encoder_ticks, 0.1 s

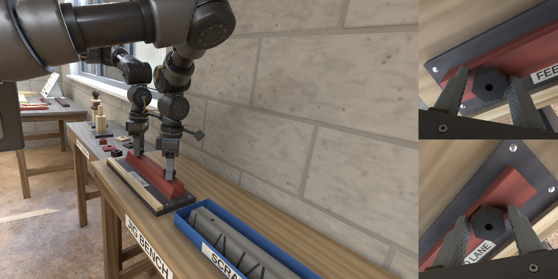R joints 111 20 -129 113 -54 6 -148, 476 -182 76, 0 0 -100, -55 -84 0, 47. L joints 98 5 -108 101 -72 5 148, 469 39 75, 0 0 -100, -62 -79 0, 47. Torso joints 739. Camera 130 -748 392, 63 72 -29, 77 -63 9
3306,2278,582,3338,1433,2121,360,47,3167,2104,824,3199,1230,2103,3728,47,739

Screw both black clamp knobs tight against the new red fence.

3306,2278,582,3336,1434,2121,359,7,3166,2103,824,3199,1230,2103,3729,7,739
